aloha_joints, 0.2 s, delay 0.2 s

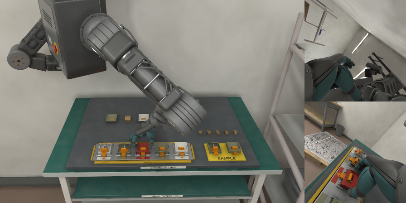R joints 36 57 -92 113 81 -64 -100, 180 -191 55, -1 -2 -100, -87 49 0, 51, tips 15 14 125, 23 80 126, 6 80 125, -11 43 56. L joints -54 13 -7 138 155 -81 13, 146 147 518, -40 -20 90, -79 57 -22, 96, tips 15 12 123, 21 -106 124, 4 -106 125, -13 -107 122. Torso joints 566. Base. Camera -231 -990 873, 42 73 -54, 87 -50 0
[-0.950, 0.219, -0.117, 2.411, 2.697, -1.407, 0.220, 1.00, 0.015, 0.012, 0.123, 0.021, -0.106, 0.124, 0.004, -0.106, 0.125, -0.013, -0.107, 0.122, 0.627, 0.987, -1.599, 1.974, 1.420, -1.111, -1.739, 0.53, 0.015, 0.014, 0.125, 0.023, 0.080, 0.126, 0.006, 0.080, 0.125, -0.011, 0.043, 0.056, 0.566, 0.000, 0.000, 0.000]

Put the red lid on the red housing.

[-0.951, 0.220, -0.116, 2.411, 2.697, -1.407, 0.221, 1.00, 0.015, 0.012, 0.123, 0.021, -0.106, 0.124, 0.004, -0.106, 0.125, -0.013, -0.107, 0.122, 0.626, 0.986, -1.600, 1.974, 1.419, -1.110, -1.738, 0.67, 0.015, 0.004, 0.125, 0.024, 0.088, 0.125, 0.006, 0.088, 0.125, -0.011, 0.042, 0.058, 0.566, 0.000, 0.000, 0.000]
